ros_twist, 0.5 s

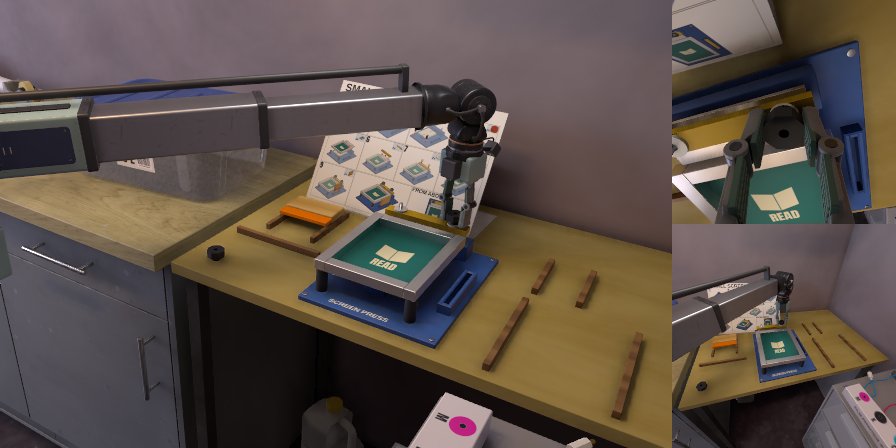R 718 -691 92, 0 0 -100, -26 -97 0, 31. Base. Camera -400 -1052 644, 78 44 -45, 51 -86 4

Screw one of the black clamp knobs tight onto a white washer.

twist: {linear: {x: 0.002, y: 0.000, z: 0.000}, angular: {x: 0.00, y: 0.00, z: 0.00}}
gripper: {position: 0.043}
cmd_vel: {linear: {x: 0.000, y: 0.000}, angular: {z: 0.000}}
